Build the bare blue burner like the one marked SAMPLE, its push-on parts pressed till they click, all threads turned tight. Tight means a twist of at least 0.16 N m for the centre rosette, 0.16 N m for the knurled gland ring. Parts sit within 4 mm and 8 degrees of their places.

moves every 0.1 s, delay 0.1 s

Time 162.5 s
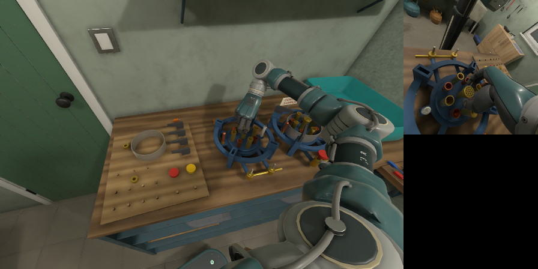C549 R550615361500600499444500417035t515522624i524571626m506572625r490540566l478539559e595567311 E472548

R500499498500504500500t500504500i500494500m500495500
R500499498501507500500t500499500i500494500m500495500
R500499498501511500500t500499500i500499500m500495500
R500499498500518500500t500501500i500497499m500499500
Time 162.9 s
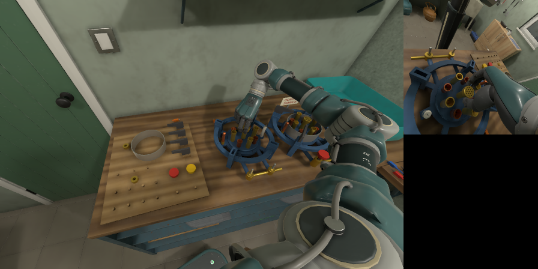C549 R550615361501600500437500422028t515523625i524566626m507566626r490540566l478539559e596567310 E472548

R500500499500525500500t501511498i499493498m500496498r500500499l501501499
R500500499500532500500t502520495i498489497m499492496r500500497l501501498
R500499499501539500500t503524492i498487496m499489495l501500497
R500499499501546500500t503523493r500500497l501500497
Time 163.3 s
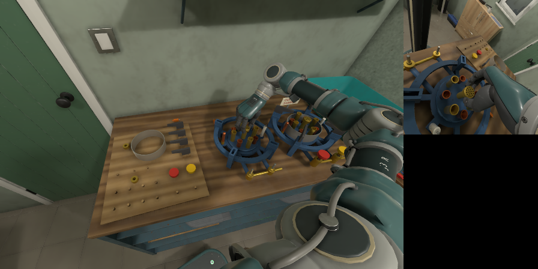C549 R550615361501600499411501454025t514525624i524565626m506566625r490540564l479540558e603564304 E472548

R500499499501551500500i498487496m500489496r500500497
R500499499501551500500r500500497l500500498
R500499499501548500500r500500497l500500498
R500499499501544500500e510480477
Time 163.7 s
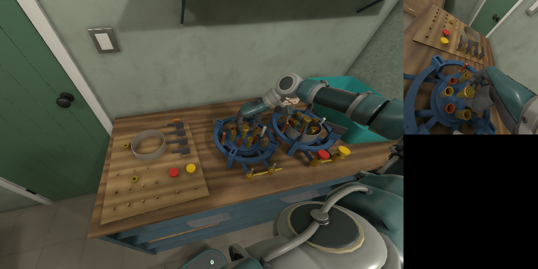C549 R550615361501600499404501526024t514526624i525565626m506566625r490540561l479539555e613553290 E472548

R500499498501538500500r500501497l500501498
R500499498501534500500t503521494m499490496l500501498
R500499498500533500500t503517496i498490497m500492497l500501498
R499499498500533500500t503519495i497488497m500491497r499501498
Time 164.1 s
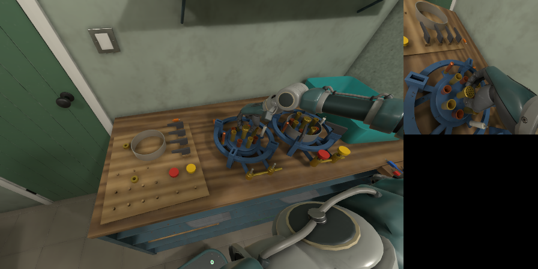C549 R551615361501600500433501574024t514526624i525565626m506566625r490540558l479540552e616545283 E472548

R499500498500533500500t504523493i497487496m500489496l500501499
R499500498500535500500r500501499
R499500498500538500500r500502499
R499499498500544499500
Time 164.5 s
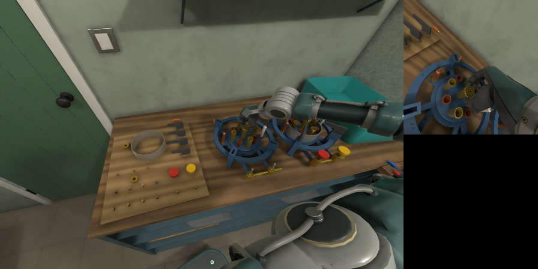C549 R551615361500600500478500598024t514526624i524565626m506566625r490541556l478541551e616544283 E472548

R499499498500550499500
R499500499500552500500
R499499499500552500500
R499499498499546499500e473533535
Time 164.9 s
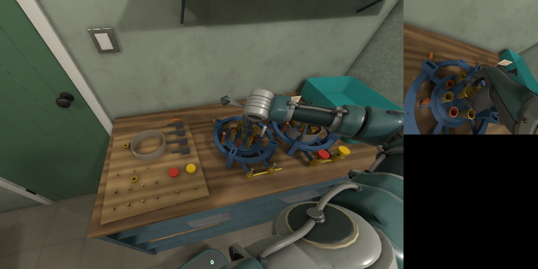C549 R551615361499600501549500587024t514526624i524565626m506565625r490543556l478541551e611556294 E472548

R499499498499537499500
R499499498499524499500
R499499498499511499500
hold
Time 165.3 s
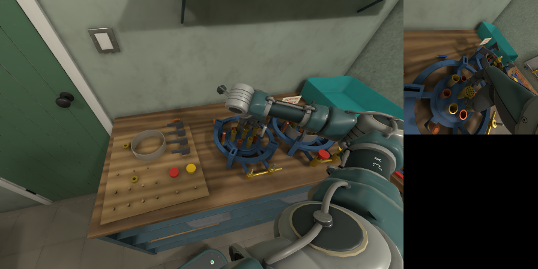C549 R551615361500600501583499556024t514526624i524565626m506565625r490543556l478541551e602567305 E472548

Rt503516496i498490497m500493497
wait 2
R498499498
hold
Rt503517495i499489496m499491497
Rt503519494i498487496
Rt503522494i498486496m499489496
Rt504522493
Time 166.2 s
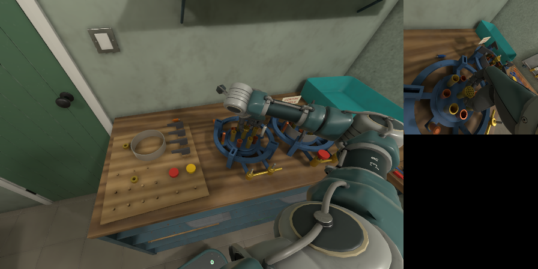C549 R550615361501600500583499555024t514526624i524565626m505566625r490543556l478541551e601568306 E472548

Rt503516496i499490497m500492497
R499499498500499500500t501504499i499497499m500498499
R499498498500496500500t500499500i500501500m500501500
R499499498500490500500t500498500i500501500m500501500
R499499498500483500500t500498500i500501500m500502500
R500499498500470500500t500497500i500502500m500502500
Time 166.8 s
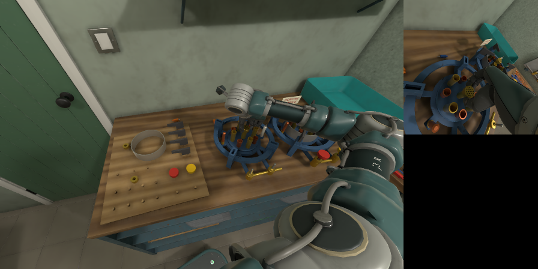C549 R550615361501600500579499561028t514525624i524567626m505568626r490543556l478541551e602566305 E472548

R500499499500458501500t500494500i499507499m500506500r500499502l500499501
R500499498500450501500t500496500i499507499m501506499r500499504
R500499498500447500500i500505500m501504500l501498505
R500499498500450500500t501499500r500499506l501499504
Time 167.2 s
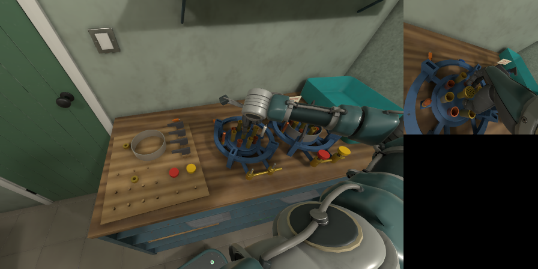C549 R550615361501600500533500594038t514520624i524573625m506573625r490542558l478541552e612555293 E472548

R500499499500455501500
R500499500500461501500i500499500r500500503l500500502
R500499500501465501500r500500502
R500499499501468501500r500500502l500500502
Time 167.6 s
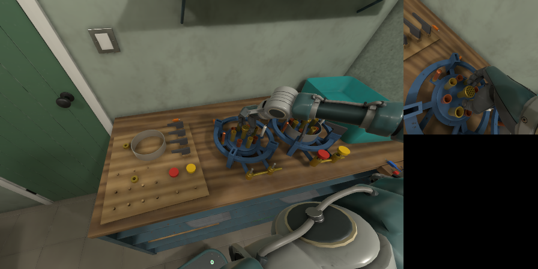C549 R550615361501600499466502594040t515519624i524575626m506575626r490541563l479540556e616544283 E472548

R500499499500469501500
R500499500500468500500l500500502
R499500499500467500500r500499501
R499500499500462500500
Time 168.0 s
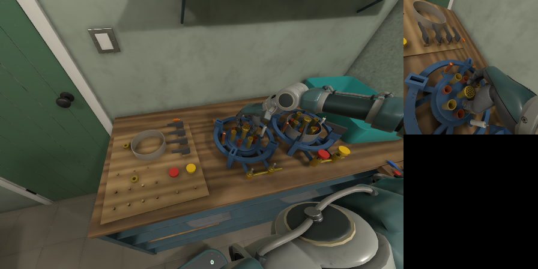C549 R551615361501600499426501567040t515519624i524574626m506574626r490541565l478539558e616544283 E472548

R498499498500457501500l501500501
R498499499500452501500
R499499499501447500500
R499500498500445500500
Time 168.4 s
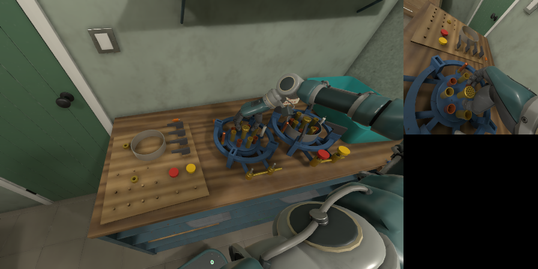C549 R550615361500600499401501511040t515519624i524574626m506574626r490540566l479539560e612554292 E472548

R499500498500445500500
R499499498500450499500e468523535
R500499498500459499500
R500499498500472499500
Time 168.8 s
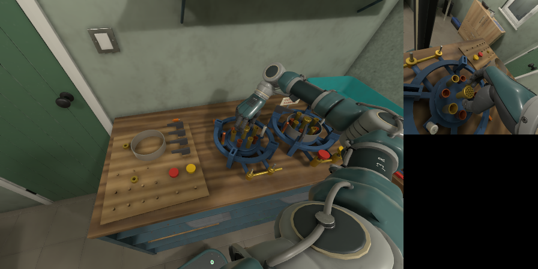C549 R550615361500600500423499436040t515519624i524574626m506574626r490540566l479539560e600566306 E472548

R500500498500487499500
hold
R500499499
hold
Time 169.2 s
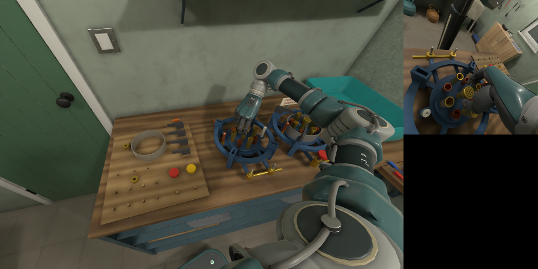C549 R550615361500600499442500419040t515519624i524574626m506574626r490540566l479539560e596569311 E472548

Rt500505500i500494500m500494500
R500500499500502499500
R500500498500503499500i500494500m500494500
R500499498501504500500t500504500i500494500m500494500
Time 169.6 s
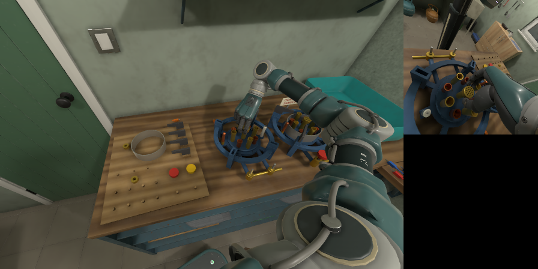C549 R550615361501600499440500420031t515523624i524569626m506569626r490540566l479539560e596569311 E472548

R500499498501507500500t500499500i500494500m500494500
R500499498500511500500i500498500m500494500
R500499499500517500500t501508498i499495498m500496498r500500499l500500499
R500500500500523500500t502518495i498492497m500494496r500500497l500500497
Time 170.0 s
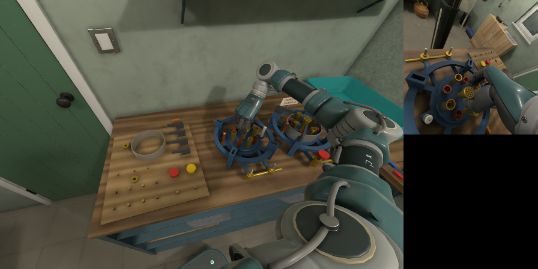C549 R550615361501600500430500429028t515522624i524565626m506565626r490540566l479539560e598568309 E472548

R500500499500531500500t502524493i498488496m499490494
R500499499501539500500t502521494m499489495r500500497l501500497
R500499498501546500500r500500497l501501498
R500499499501550500500r500500497l501501498
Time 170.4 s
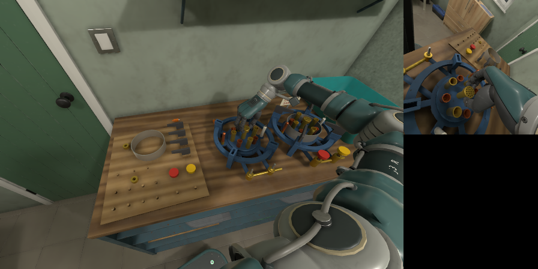C549 R550616361501600499404501472024t514526624i524565625m506565625r490540563l479539556e606562301 E472548

R500499499500544500500r500500497l500500498
R500498498501529501500
R500498499501519501500t504521494m500489496r500501497l500500498
R500498499500515500500e504495492
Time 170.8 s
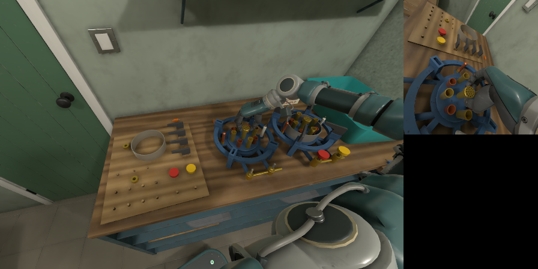C549 R550616361500600499404501526024t514526624i524565625m506565625r490540559l479540554e613551289 E472548

R500499498500515500500
R499499498501515500500r499501498l500501498
R499499498501514500500
R500499498500519499500
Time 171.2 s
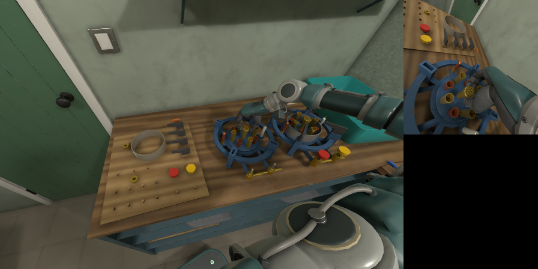C549 R550615361500600500412500547024t514526624i524565625m506565625r490541557l479541552e615548286 E472548

R500499498500526499500r500502499l500501499
R500499498500530500500
R500499498500531500500
R499499498500532500500
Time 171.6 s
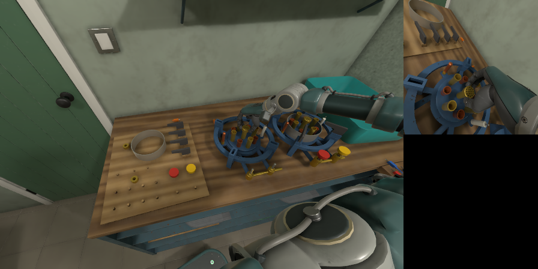C549 R551615361500600499437501577024t514526624i524565625m506565625r490543556l478542551e616543282 E472548

R499499497500534499500e501507501
R499499498500538499500
R499499498500539500500
R499498498501531500500
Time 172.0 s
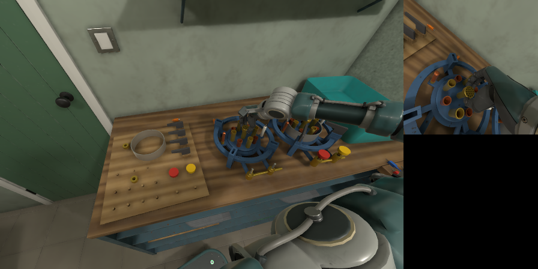C549 R550615361500600499485501599024t514526624i524565625m506565625r490543556l478542551e615544283 E472548

R499498498501523499500
R499499498500519499500
R499499498499518499500
R499499498499517500500
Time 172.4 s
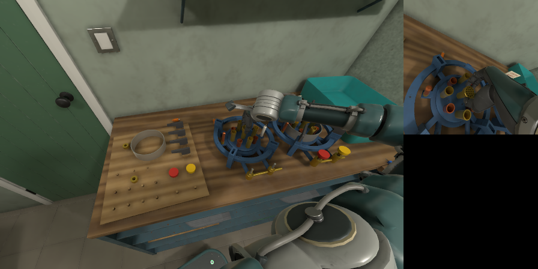C549 R551615361500600500520500598024t514526624i524565625m506565625r490543556l478542551e614550289 E472548

R499499498500521500500t505520494i498487496
R499499498500533499500
R499499498499543499500e477532532
R498499498499540500500
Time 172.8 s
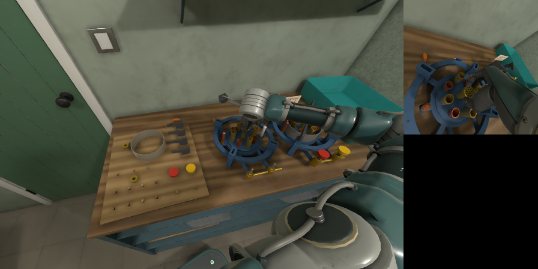C549 R551615361500600501557500582024t515526624i525565625m506565625r490543556l478542551e609559296 E472548

R498499498500531499500
R498499498500517499500
hold
hold
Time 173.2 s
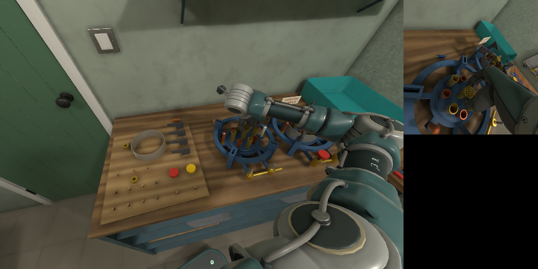C549 R551615361501600501583499555024t515526624i525565625m506565625r490543556l478542551e601568305 E472548

R499499498499499500500t503515496i498491497m499492497
R499498498499497500500t501504499i499497499m500498499
R499498498499491500500t500499500i500501500m500501500
R499499498500483500500t500499500i500501500m500501500
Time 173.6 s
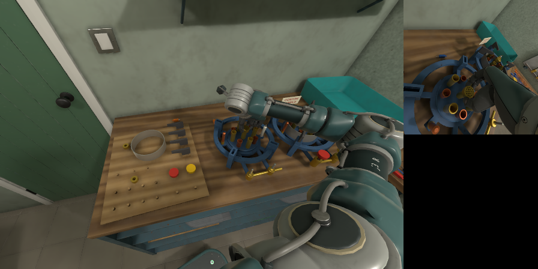C549 R551615361500600500581500558026t515526624i525566625m506566625r490543556l478542551e601568305 E472548

R499499498500471500500t500498500i500501500m500502500
R499499499500460500500t500498500i500502500m500502500
R499499498500452500500t500494500i500507500m500507500r500499502l500499501
R500499498500447501500t500495500r500498504l500499503
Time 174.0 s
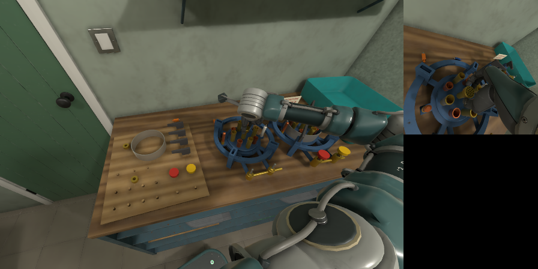C549 R550615361501600500545500589031t515523624i525568626m506569626r490543556l478542551e609560297 E472548

R500499498500449501500t500497501i499505500l501498506
R500500498500454501500r500499506l500499504
R500500499500460501500
R501499500500465501500r500500504l500500502
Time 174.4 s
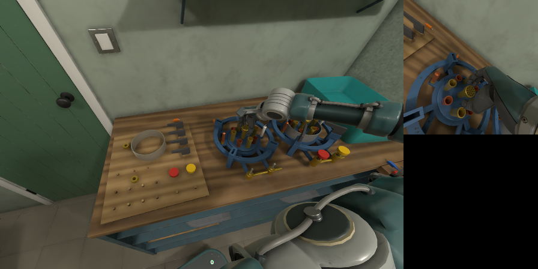C549 R550616361501600499473501596041t515519625i524575626m506575626r490541561l478540556e615545285 E472548

R500499500501468500500r500500502
R500499500501469500500r500500502
R500499499500469500500r500500502l501500502
R499499499500468501500
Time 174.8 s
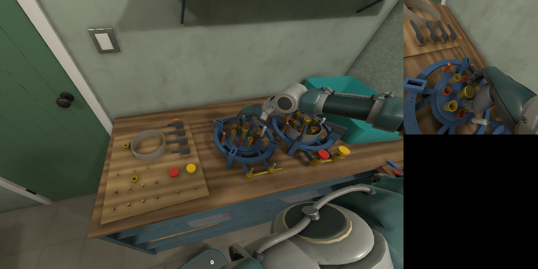C549 R551615361501600499432501573041t515519625i524575626m506575626r490541565l478540557e616542283 E472548

R499500499500463501500
R499500499500458500500l500499501
R498499499500453500500
R498499498500448500500
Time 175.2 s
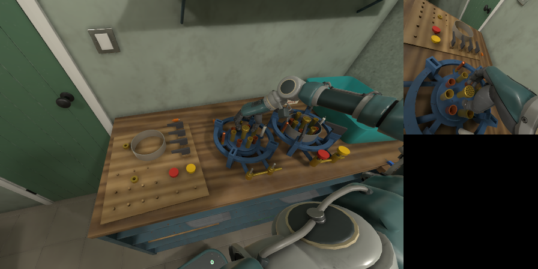C549 R551615361501600499403501523041t515519625i524575626m506575626r490541566l479539559e614550288 E472548

R499499498500445500500
R499500498500445500500
R499500498500451500500e469525535
R500499498500460499500
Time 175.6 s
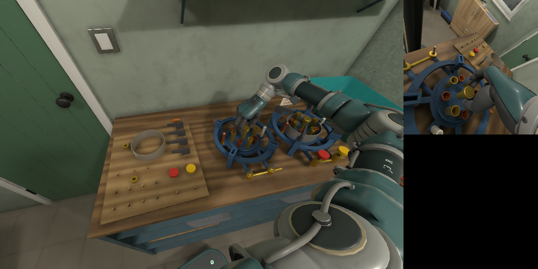C549 R550615361500600500416500446041t515519625i524575626m506575626r490541566l478539560e604564302 E472548

R501499498500473498500
R500500498500487499500
hold
hold
